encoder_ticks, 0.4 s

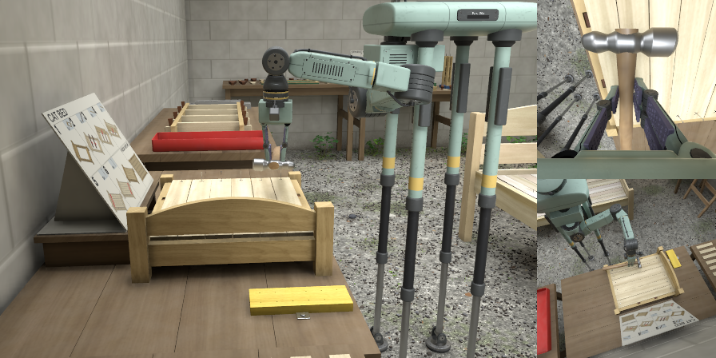R joints -99 102 78 101 -106 -98 93, 563 347 191, 0 -4 -100, 99 -14 1, 22. Torso joints 596. Base. Camera 679 1655 489, -7 -96 -26, -100 8 -1
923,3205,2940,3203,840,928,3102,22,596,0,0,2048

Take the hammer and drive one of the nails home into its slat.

899,3148,2979,3247,849,998,3010,0,595,0,0,2048
